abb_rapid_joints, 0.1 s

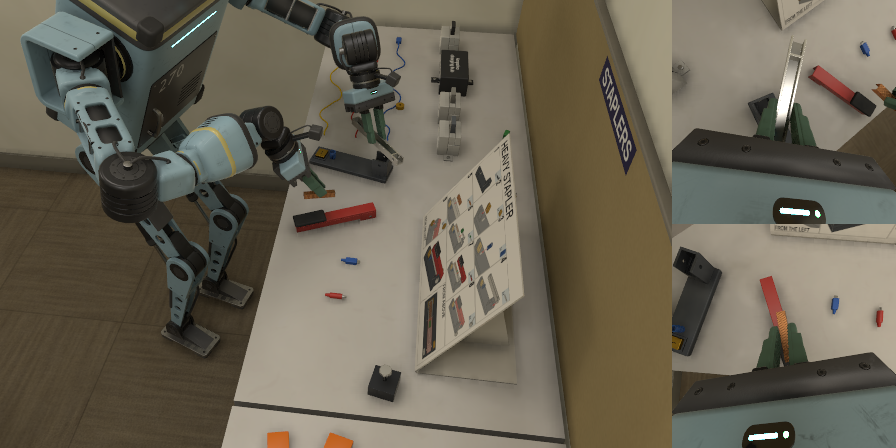R joints 107 41 -95 119 -129 66 50, 519 -109 114, 51 23 -83, 56 -82 12, 12. L joints 80 26 -51 102 -128 89 27, 570 89 135, 36 -28 -89, -51 -86 6, 19. Torso joints 427. Base. Camera 1010 -1040 1087, -30 63 -72, 90 44 0
T_ROB_R: MoveAbsJ [106.9,41.4,-94.7,119.4,-129.5,66.3,50.3], vmax, fine, tool0;
T_ROB_R: g_MoveTo 11.9;
T_ROB_L: MoveAbsJ [80.3,26.2,-51.1,102.0,-127.5,89.1,26.7], vmax, fine, tool0;
T_ROB_L: g_MoveTo 19.4;
Set_torso [426.8];
Set_base [0.0,0.0,0.0];

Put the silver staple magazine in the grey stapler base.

T_ROB_R: g_MoveTo 7.3;
T_ROB_L: MoveAbsJ [76.8,27.9,-51.3,110.0,-132.6,92.5,39.4], vmax, fine, tool0;
T_ROB_L: g_MoveTo 9.5;
Set_base [0.1,-0.1,0.0];
